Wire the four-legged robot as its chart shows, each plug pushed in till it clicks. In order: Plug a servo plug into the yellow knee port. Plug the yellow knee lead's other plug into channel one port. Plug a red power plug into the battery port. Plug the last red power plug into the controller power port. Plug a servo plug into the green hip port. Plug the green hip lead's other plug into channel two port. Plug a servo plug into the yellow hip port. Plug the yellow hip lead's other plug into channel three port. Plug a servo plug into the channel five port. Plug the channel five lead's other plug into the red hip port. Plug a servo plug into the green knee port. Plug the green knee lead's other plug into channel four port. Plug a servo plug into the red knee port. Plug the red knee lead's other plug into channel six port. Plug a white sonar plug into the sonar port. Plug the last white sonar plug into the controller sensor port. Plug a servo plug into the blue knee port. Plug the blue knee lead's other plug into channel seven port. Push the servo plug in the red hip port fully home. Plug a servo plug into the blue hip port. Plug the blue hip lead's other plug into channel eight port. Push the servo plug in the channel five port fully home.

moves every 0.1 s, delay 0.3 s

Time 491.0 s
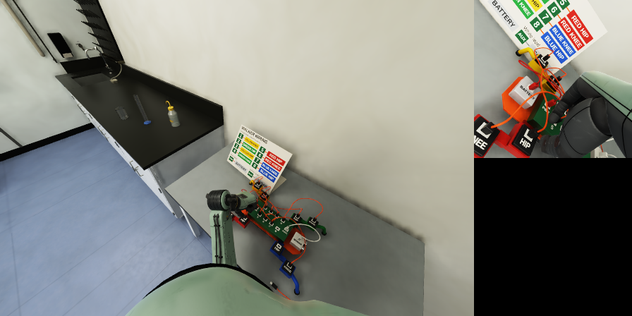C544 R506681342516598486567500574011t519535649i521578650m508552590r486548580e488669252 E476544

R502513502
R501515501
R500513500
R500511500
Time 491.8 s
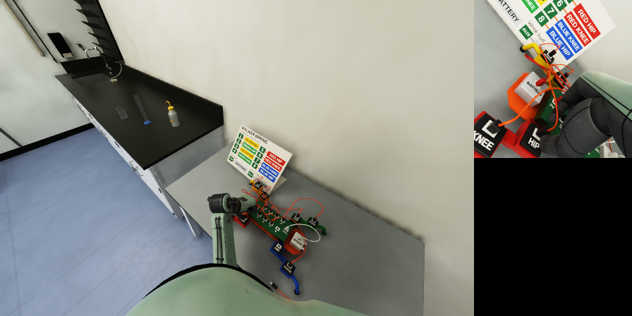C544 R506689343515598486567500574011t519535649i521578650m508552590r486548580e488669248 E476544

hold
R500500500
hold
Rt500501500i500498500
Rt500505500i500495500
hold
Rt500504500i501495500
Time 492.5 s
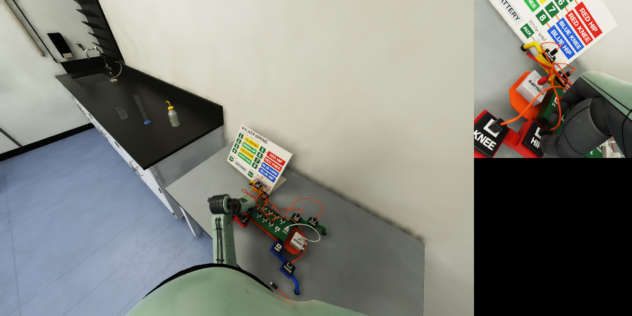C544 R506690343515598486567500574011t519535649i521578650m508552590r486548580e488669248 E476544

Rt500504500i501495500
Rt500504500i501495500
Rt500499500i500495500
Ri500495500
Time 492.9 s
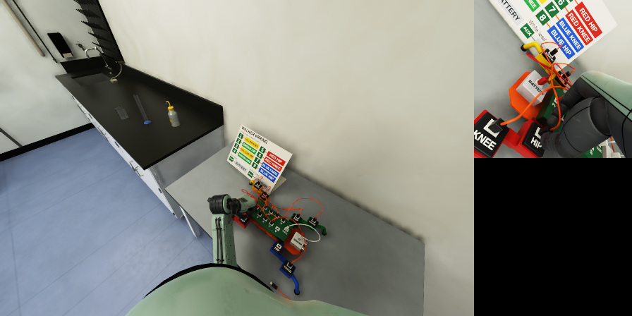C544 R506690343515598486567500574003t519539649i521572650m508552590r486548580e488669248 E476544

Ri500494500
Ri501494499
Rt500506499i501494498m500500499
Rt501516496i502487495m500500497r500500497
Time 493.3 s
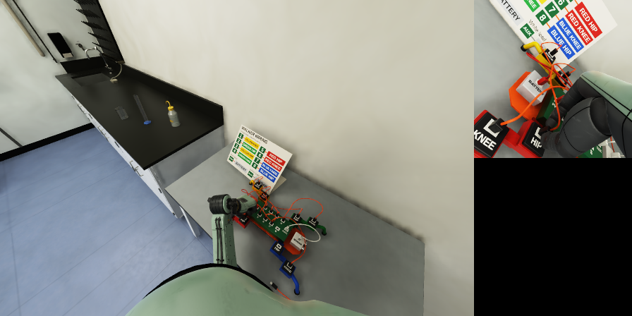C544 R506690343515598486567500574001t519539649i522566651m508552590r486548580e488669248 E476544

Rt502524492i504480491m500499496r500500496
Rt503525491i505477490m500500496
R500500500m500500496r500500497
Ri503477490m500500496r500500497
